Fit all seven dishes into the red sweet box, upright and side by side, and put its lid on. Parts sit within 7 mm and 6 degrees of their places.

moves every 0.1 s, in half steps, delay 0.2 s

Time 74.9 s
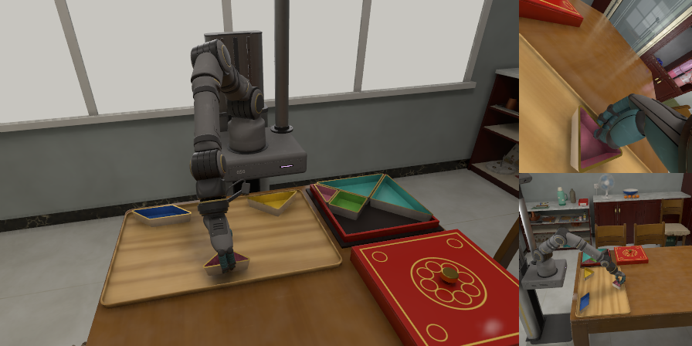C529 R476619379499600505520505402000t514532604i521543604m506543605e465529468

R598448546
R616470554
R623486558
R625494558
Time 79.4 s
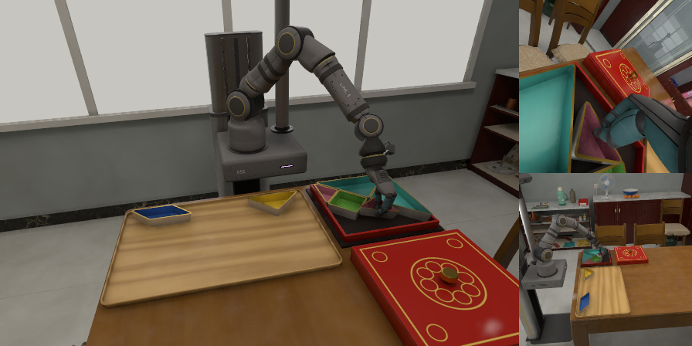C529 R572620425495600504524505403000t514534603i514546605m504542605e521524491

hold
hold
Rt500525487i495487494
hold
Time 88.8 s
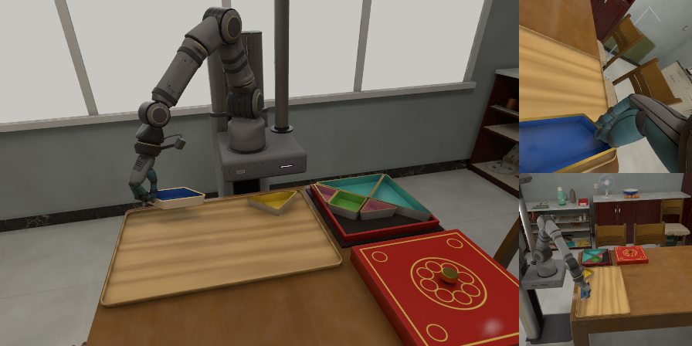C529 R425606427510598514446517418000t513532604i520543606m507543605e471510492

R638498488
R639500490498500496500
R639500490t504528485i496487493
R638498491498498496500
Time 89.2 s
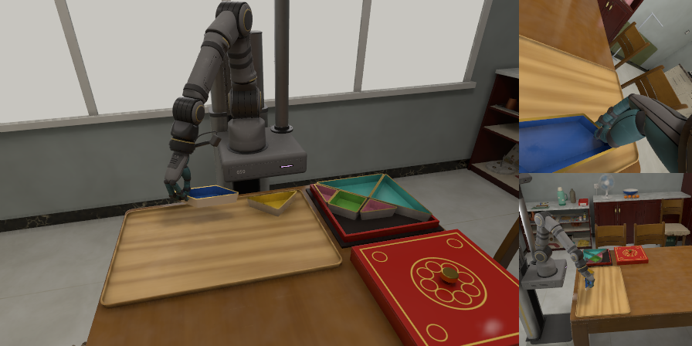C529 R448605426511598514447517417000t513532604i520543606m507543605e479507499

R638498488498498496500
R638498488i498484493
R637500489500500496500
R637500489498500496500
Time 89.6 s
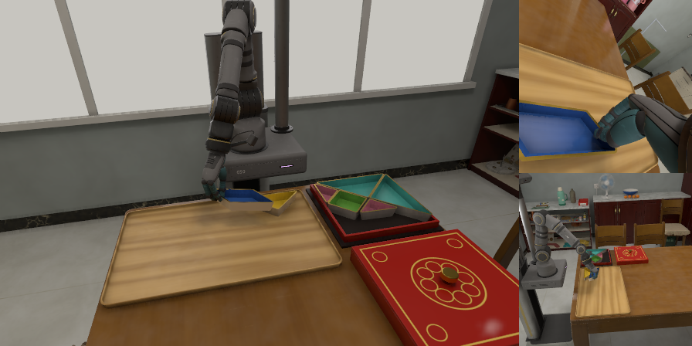C529 R471605424512599513448517416000t514533604i517544605m506543605e483506503

R637500489498500496500t501528486i495487494
R639500490498500496500
R639498490498498496500t502529485i495490495
R638500491498498496500
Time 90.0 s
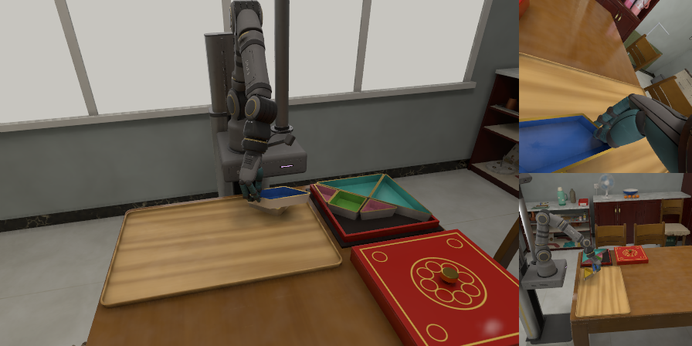C529 R497605422513598512448517416000t513531605i522541605m507543605e488507501

R638498491
R637500489500500496500
R637500489500500496500
R637500489500498496500
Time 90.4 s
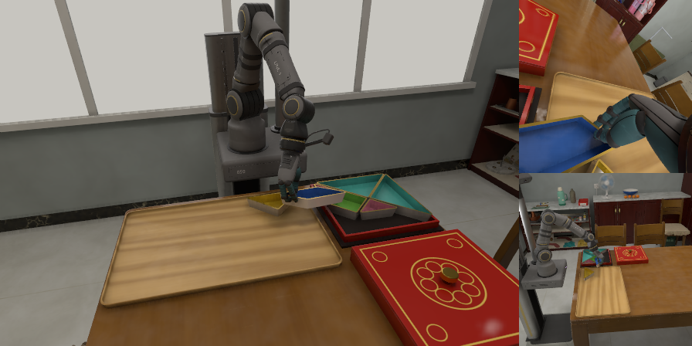C529 R520605421514598511449517416000t513531605i522541605m507543605e496509496

R635500490498498496500
R633502491
R627506492498500496500
R612512493
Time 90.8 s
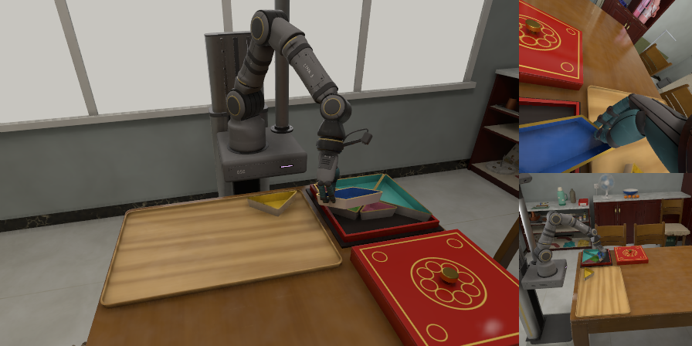C529 R540606419515598511450517415000t513531605i522541605m507543605e503513492

R594518494t504530484i495491496
R569522493
R546526496499498498500
R523518497i496488495
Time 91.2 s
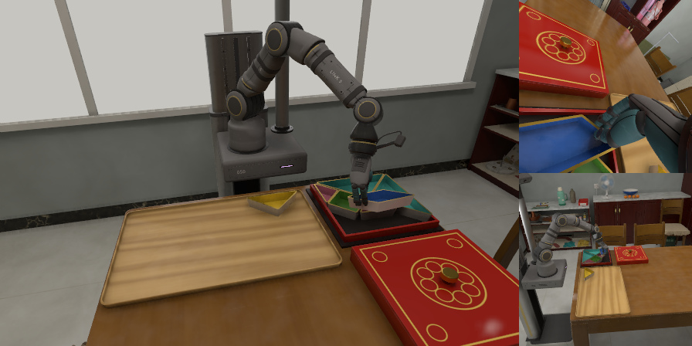C529 R559608418516598510450517415000t513532604i521542605m507543605e513520488

hold
R502502499499500498500
Rt503529485i494491496m497487492
hold
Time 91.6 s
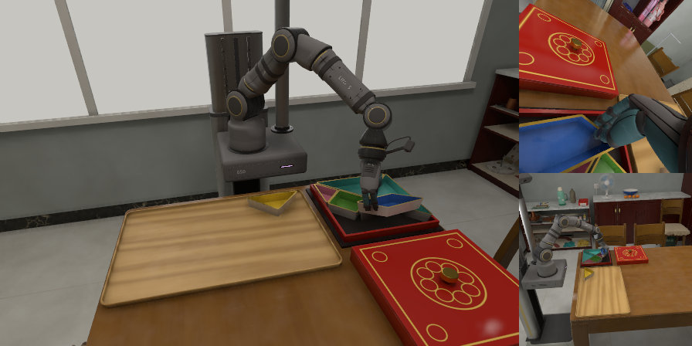C529 R564611418516598510450517415000t513532604i523541605m507543605e518524486

hold
Ri496488495m498488493
hold
R496498500
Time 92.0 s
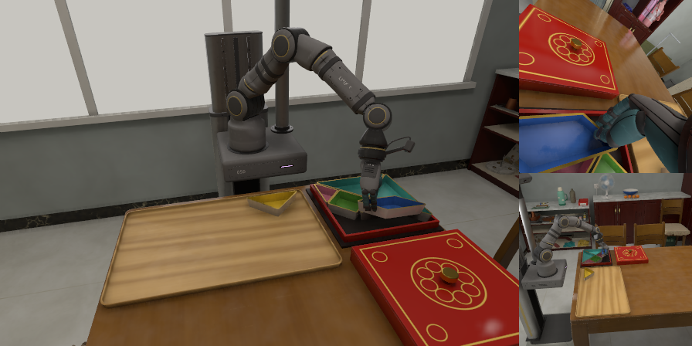C529 R564611418517598510450517415000t513532604i521543606m506543605e518524486

hold
hold
hold
R497498499
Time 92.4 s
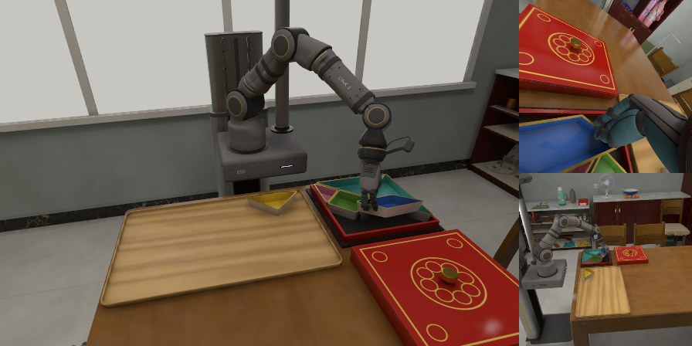C529 R563611418517598510450517415000t513532604i523541605m504543605e517524486

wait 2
R498498496503502501500
R500498496509506504500
R501498493514508506500
R501498493517510507500
R501498493518510509500t504529484i493488494m500489493
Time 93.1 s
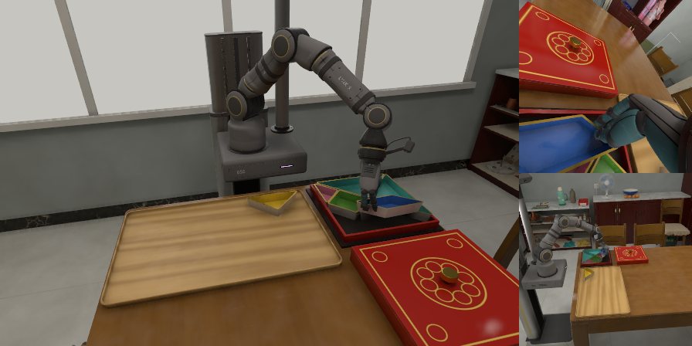C529 R563611417515598512448518416000t513532604i523542605m504543605e518525484

R501498493518510509500
R503498492517508511500
R503500492518506513500
R504500491514504513500
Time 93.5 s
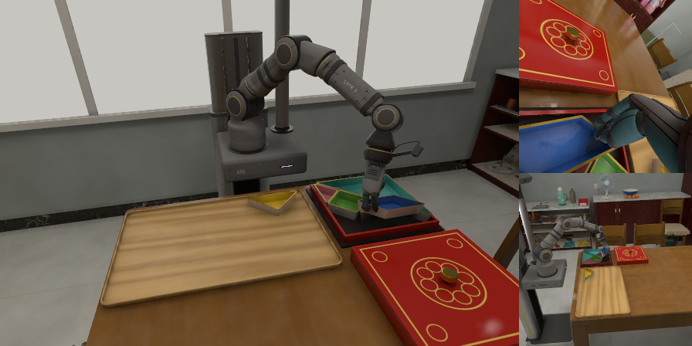C529 R564611417512597520443523421000t513531604i523541605m505543604e520529481

R504500491509506509500
R504500491502508504500
R503502489500510500500
R503502492497510499500
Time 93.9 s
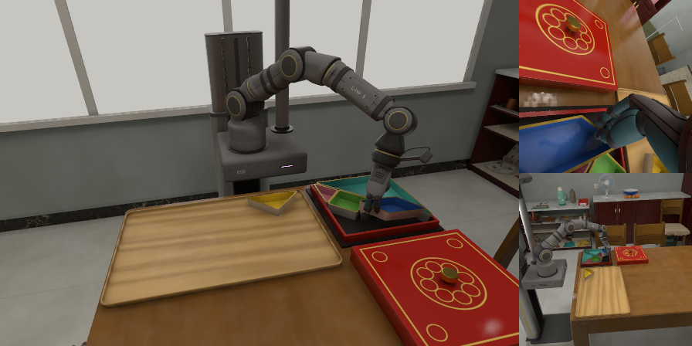C529 R564611415505596528439525425000t513532604i523541605m505543604e523536477

hold
hold
R499498498
Rt505530484i493488494m499489494
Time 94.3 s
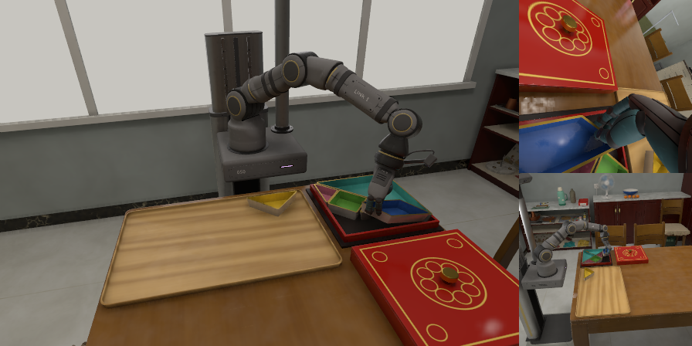C529 R565612414506596527435524428000t513532604i523541605m505543604e524538476

hold
hold
R500500500501502497500
R501504502498504496500
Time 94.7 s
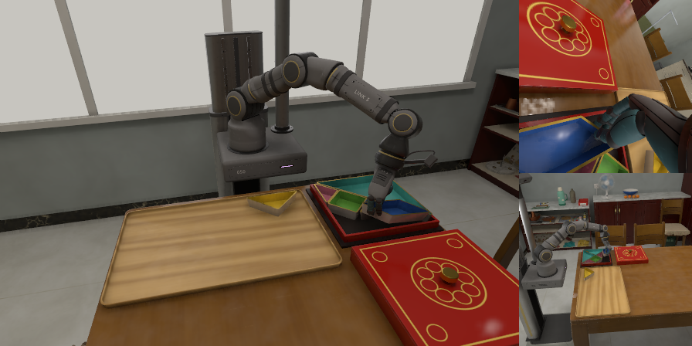C529 R565612414506596526435524428000t513532604i523541605m507543604e524538476

R502508504496506493500
R502510504493504490500
R500510504490502489500
R500510504490500489500
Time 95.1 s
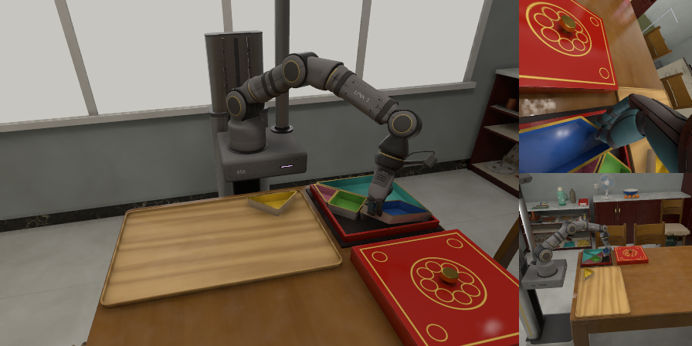C529 R566612414509596525434525429000t513532604i523541605m507543604e524538476

R500512504491500491500t506530484i493488494
R499512503491498491500
R501512502494498492500
R501512502494498492500
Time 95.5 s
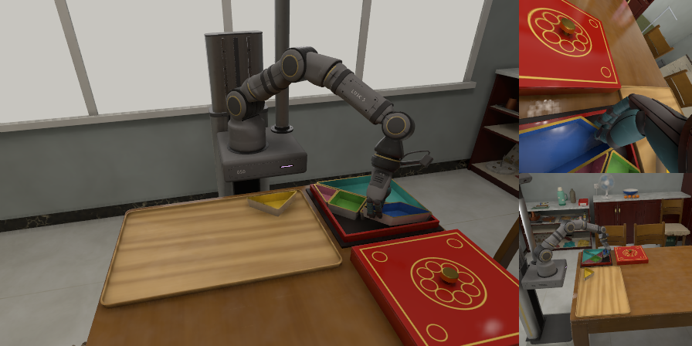C529 R566615415515597519435524428000t513532604i522541605m507543604e523534479

R501512502495498494500
R501512502496498493500
R501512502496498493500
R501512502
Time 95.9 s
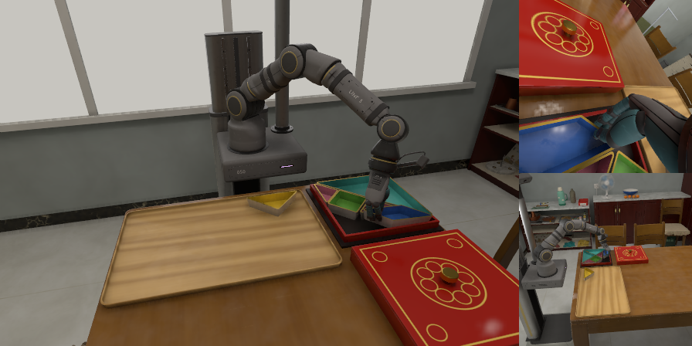C529 R567617415518597516436524427000t513532604i522541605m507543604e523533480

R501512502499500494500
R503510501
R500508500500500496500
hold
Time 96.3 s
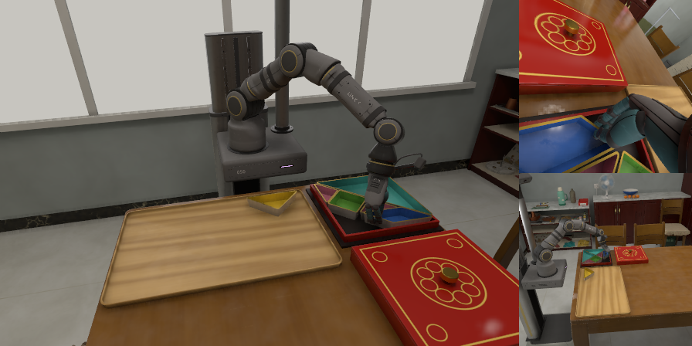C529 R567619415521597515438525426000t513532604i522541605m507543604e523533480

hold
hold
Rt505525488i495489495m497490495
Rt502510497i498496499m499496499
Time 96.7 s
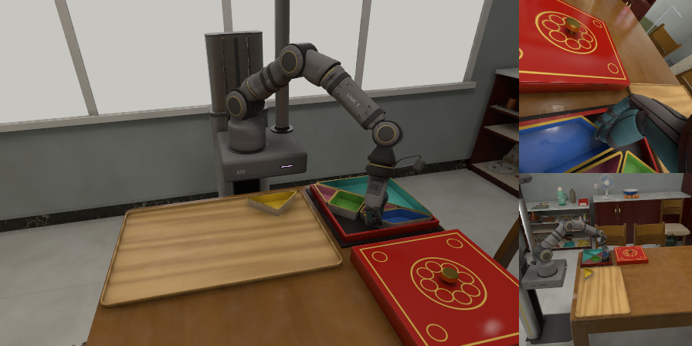C529 R568621415522596515438526426000t513532604i522541605m507543604e523533480

Rt500499500i500501500m501500500
Rt500499500i500502500m501501500
Rt500499499m500502499
Rt500499499i501504500m500503499
Rt500497499i502508499m500506500
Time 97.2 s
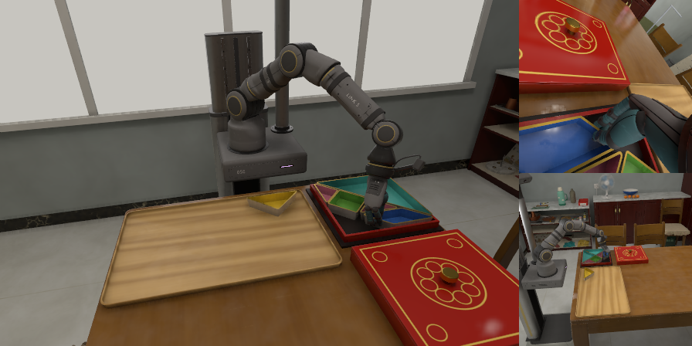C529 R568621415522596515438526426002t513528605i521542605m508545605e522533480

Rt500494500i500512499m499508501
Rt500495500i499508498
Rt500499500i499507500
Ri499503501m499501500
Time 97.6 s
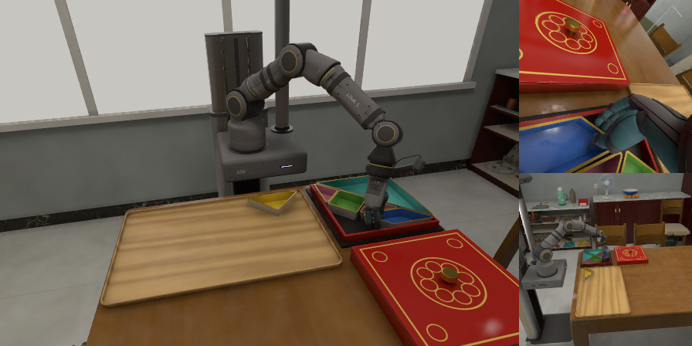C529 R568621415522596515438526426014t513524604i522549605m507552605e522533480

hold
Rm499500500
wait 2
R497480499500496500500
R496460500498490501500
R487444505499476503500
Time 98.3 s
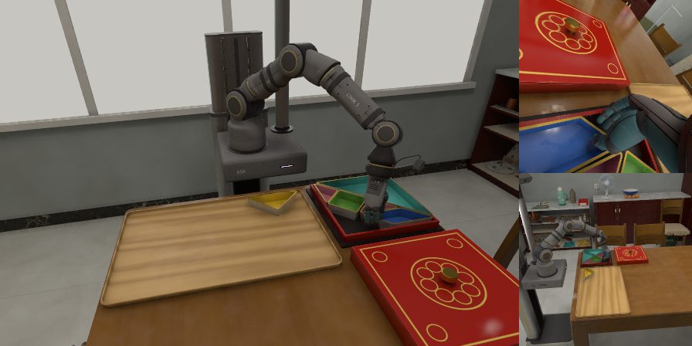C529 R568621415522596515438526426017t513524604i520554605m505553605e522533480

R474444511499464503500
R459452517499456503500
R451464519499454503500
R449476522499452503500
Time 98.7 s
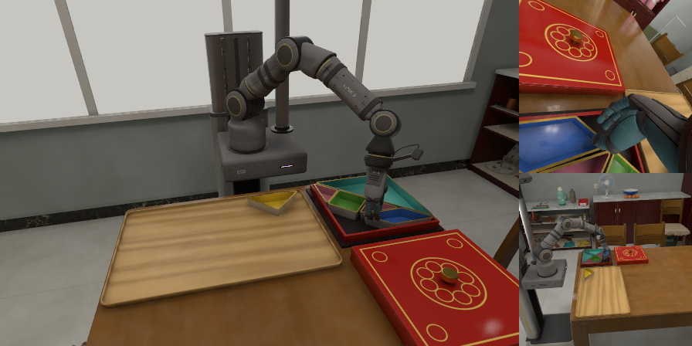C529 R566613416520597517447525419017t513524604i520554605m505553605e519528482

R447484523497452504500
R446490522497452504500
R446492522497452504500
R449494522497452504500
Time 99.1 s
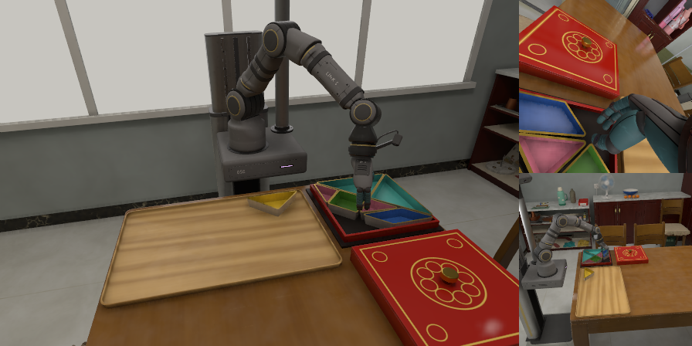C529 R558608420513597520470523407017t513524604i520554605m505553605e510519486

R449496522499452503500
R450498522499452503500
R450500522499452503500
R450500522496452502500
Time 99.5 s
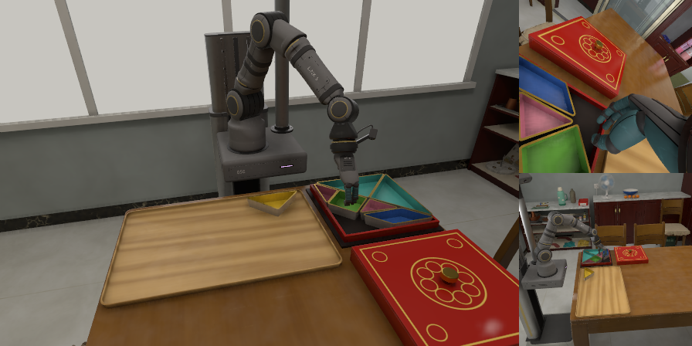C529 R548608424505598521500521402017t513524604i520554605m505553605e500513491

R449500522496452502500
R449498522496452502500
R449498522496452502500
R449500522496452502500
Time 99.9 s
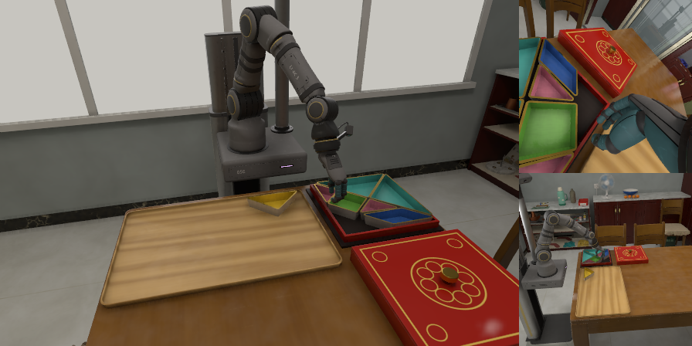C529 R540608428498598520526520406017t513524604i520554605m505553605e493509494

R449500522496450502500
R446502522498450501500
R444502523497450499500
R442504523497450499500
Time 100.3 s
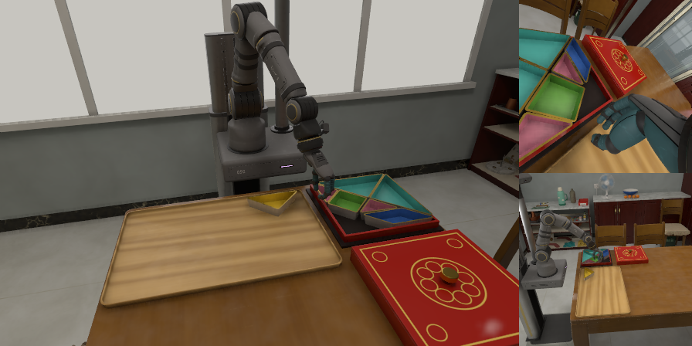C529 R531608432492598516551518416017t513524604i520554605m505553605e487508498

R441506526496452500500
R438508528497454499500
R437512526497458499500
R446520522497470499500
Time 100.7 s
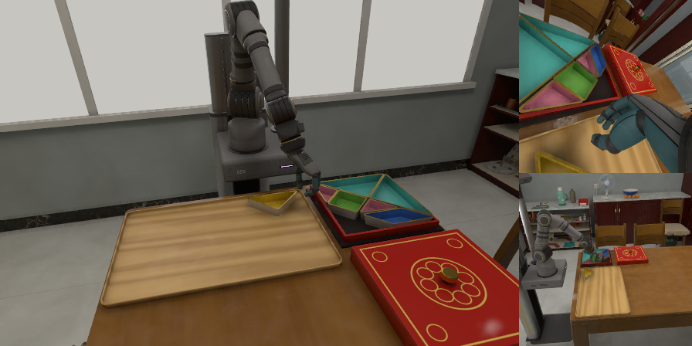C529 R521608436488599511572517433017t513524604i520554605m505553605e483507501

R459524517
R474520511
hold
hold
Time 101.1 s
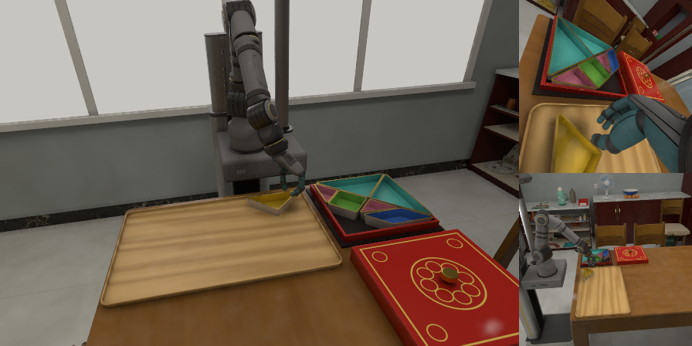C529 R513611439487599508582515445017t513524604i520554605m505553605e482506502

hold
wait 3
R501500497
hold
hold
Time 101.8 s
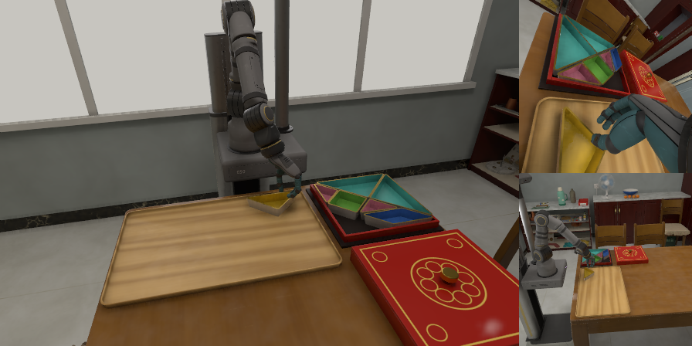C529 R512613440487599508582516445017t513524604i520554605m505553605e481507501

hold
R500512500
R500524500502500499500
R500534500
R498538501t500501500i500497500m500498500e474512459
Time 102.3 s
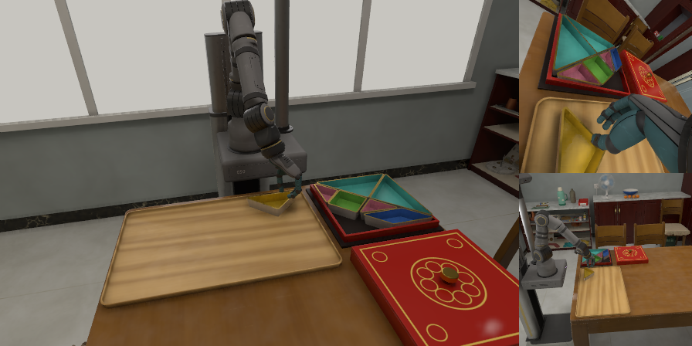C529 R512614440487599508582516445017t513524604i520554605m505553605e481507499

R498534501t500504500i500495500m500495500
R500528500i500495500
Ri499494500m500495500
R499508498t500503500i499494500m500495500
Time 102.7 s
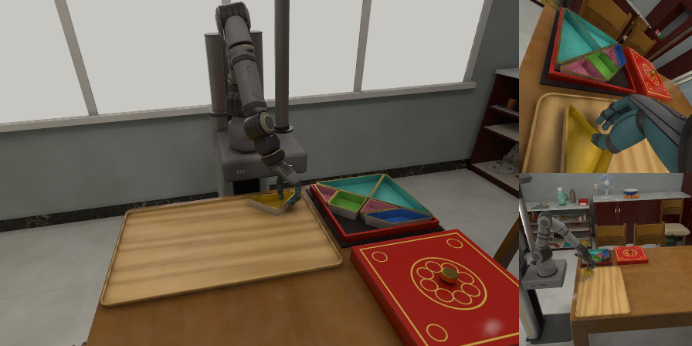C529 R512619440487599509582516446013t513526604i521551605m505551605e478508495

Ri500494500m500495500
Rt499503501i500495500m500495500
Rt499503500i500497499
Rt500505498i499496498m500498498
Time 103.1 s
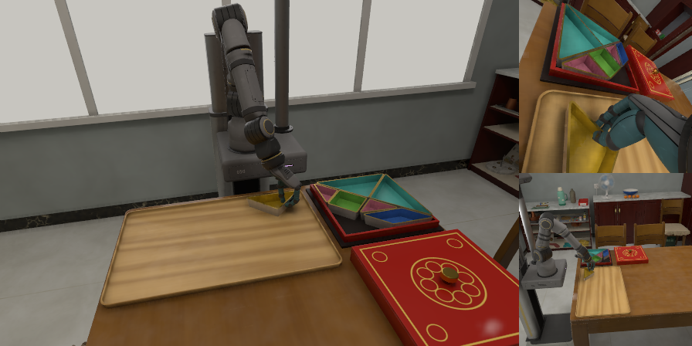C529 R512621440487599509582516446003t513529604i520545606m505545605e476509492

R500500500t502517493i498492497m499494496
Rt504527487i497489494m499490493
Rt504528486i496488494m499489494
Rt504529485i495488494m500488493
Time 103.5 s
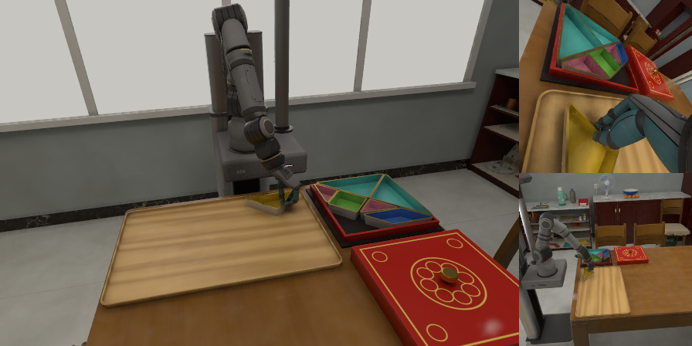C529 R512621440487599509582516445000t513530604i520541605m505542604e476509492

hold
Rt505529486m500488494
R499488498
R499470498
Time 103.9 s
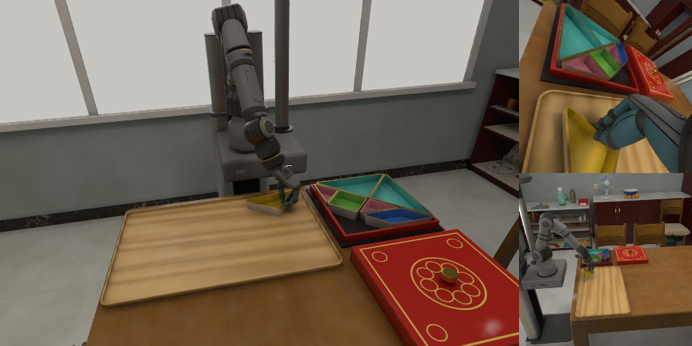C529 R512621440487599509582516445000t512530604i519540605m505542604e476509492

R506446495500504500500
R516426487500512500500
R536424470500524500500
R562436450500534500500
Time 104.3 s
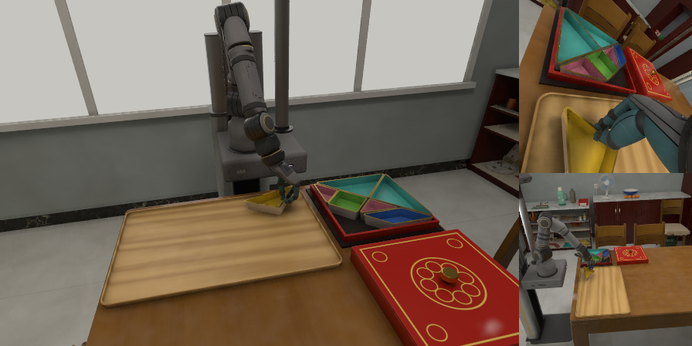C529 R512617440487599509582516445000t512530604i519539605m506542605e478508496

R580458433502540499500t506530485i497490495m498488493
R592476425500544500500
R593488424500548500500
R593496424500548500500
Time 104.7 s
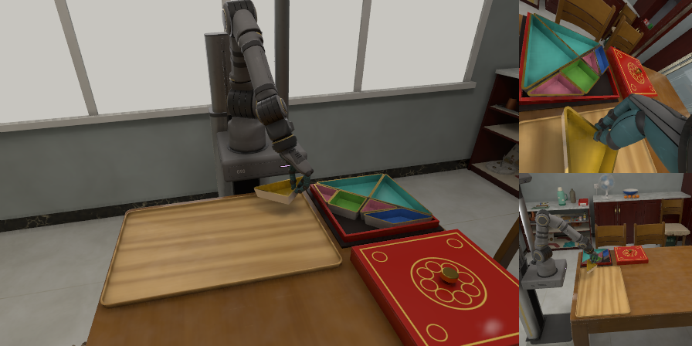C529 R523606432489599512570516431000t512530604i520539604m505542605e483507497

R593498424499548498500
R593502424497548499500
R592502425498546501500
R593506427498544501500
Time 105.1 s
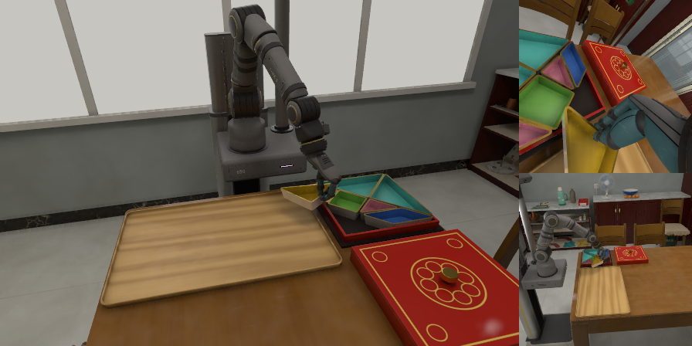C529 R538605419492599515549517415000t512530604i520539604m504542605e493512487

R585510430498540501500
R576516438497532499500
R558520451500522500500
R540526465500512500500
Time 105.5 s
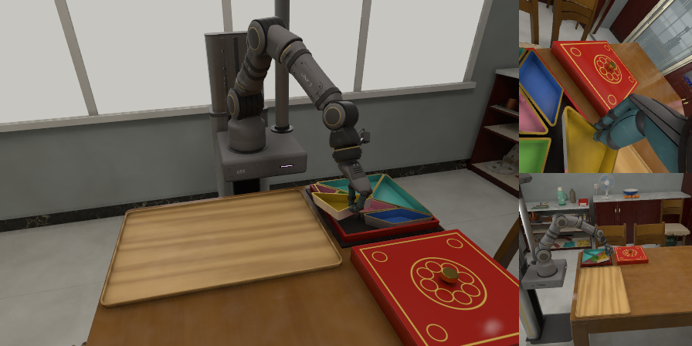C529 R552606409495599516529516406000t512530604i520539604m504542605e503518481

R523524479
hold
R503506496
hold
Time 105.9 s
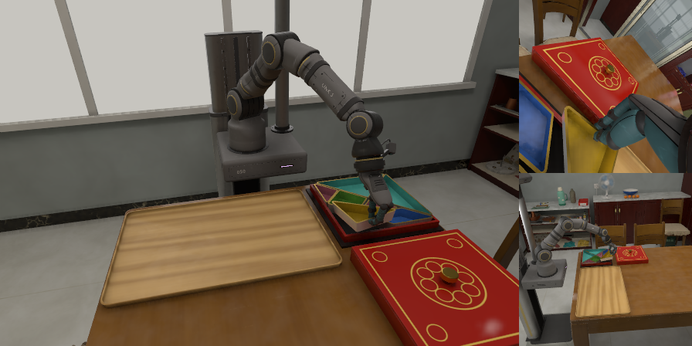C529 R561610402496599516520516403000t512530604i520539604m504542605e511526476

hold
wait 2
Rt507530484
hold
hold
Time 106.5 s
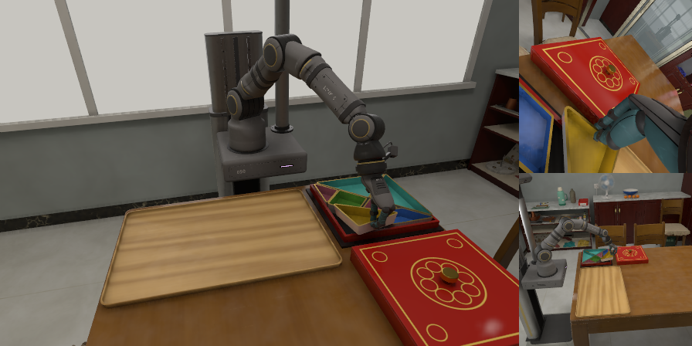C529 R561611401497599516520516403000t512530604i520539604m504542605e511527475

R496498502498504501500
R496500502493508504500
R496500502489514506500
R497502504488516507500
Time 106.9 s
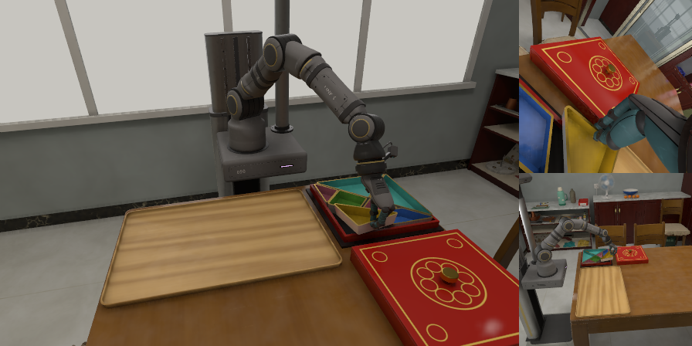C529 R561611401496599515519515403000t512530604i520539604m504542605e511527476

R496502505487514505500
R495504507486510503500
R492502511487506500500
R491504514
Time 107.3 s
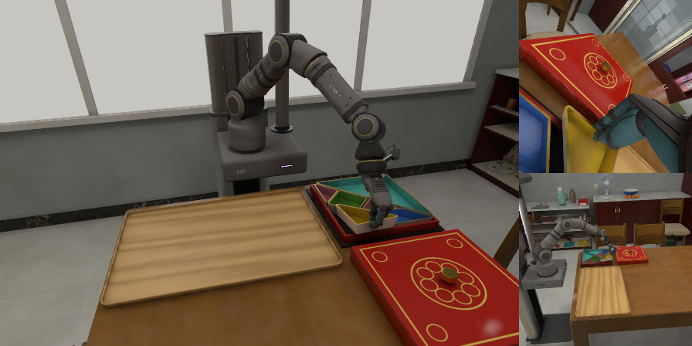C529 R561612402494600507510508401000t512530604i520539605m504542605e516526480

R490504512495502498500
R490504512500504500500
R489504510
R489504510504504500500
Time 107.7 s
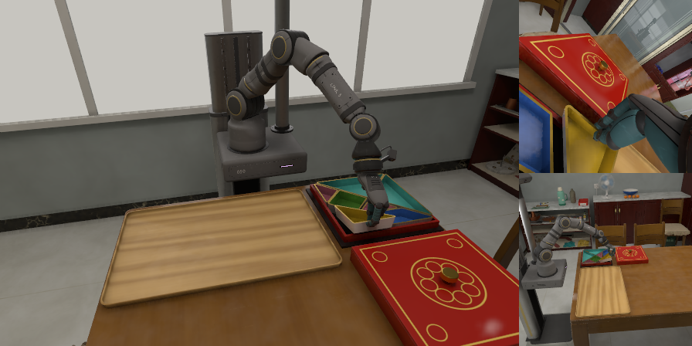C529 R559612404495600503508503400000t512530604i520539605m504542605e517525483

R491504509507502501500
R491504509507502501500
R491504509508502503500
R491506509510502502500
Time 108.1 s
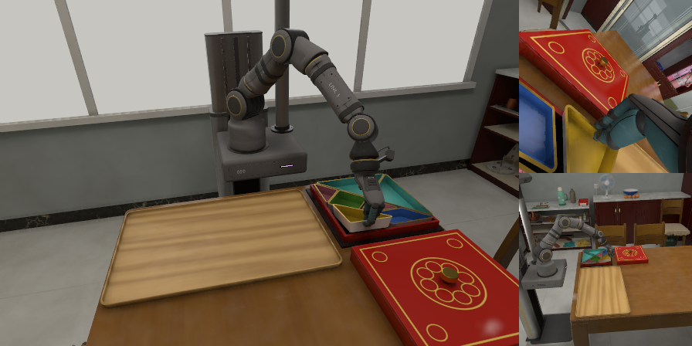C529 R558613405495600506507506400000t512530604i520540605m504542605e517524483

R494508505
R496510502507502501500
R497510499507502501500
R499512498507502501500
